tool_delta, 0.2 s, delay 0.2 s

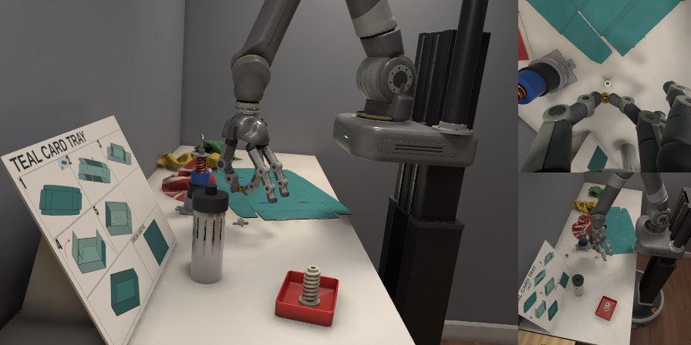R -21 303 1092, -1 100 0, 87 1 -49, 9, tips 0 -17 176, 30 105 171, 0 16 178, -30 104 172. Camera 405, 2 24 97, 100 -8 0

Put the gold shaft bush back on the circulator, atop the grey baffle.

R501476408499501500491t500509496i500490506m500485494r500493503
